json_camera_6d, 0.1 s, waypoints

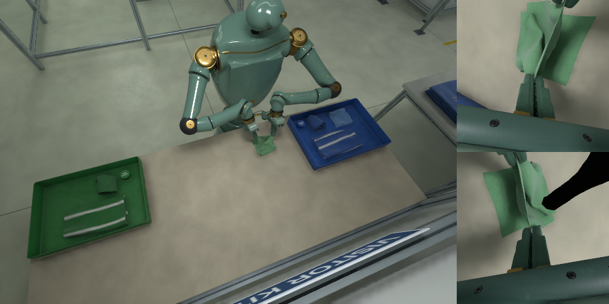R 156 -87 1179, 37 66 66, 27 60 -75, 2. L 259 -107 1198, 0 79 62, -34 -58 74, 2. Base. Camera 1094, 4 -46 -89
{"right": {"position": [0.156, -0.087, 1.179], "rotation": [0.892, -0.450, -0.045, 0.267, 0.604, -0.751], "gripper": 0.002}, "left": {"position": [0.259, -0.107, 1.198], "rotation": [-0.940, 0.209, -0.270, -0.341, -0.581, 0.739], "gripper": 0.002}, "base": [0.000, 0.000, 0.000]}

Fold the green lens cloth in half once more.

{"right": {"position": [0.148, -0.090, 1.210], "rotation": [0.894, -0.446, -0.041, 0.270, 0.609, -0.745], "gripper": 0.003}, "left": {"position": [0.255, -0.111, 1.228], "rotation": [-0.940, 0.216, -0.264, -0.341, -0.590, 0.732], "gripper": 0.005}, "base": [0.000, 0.000, 0.000]}
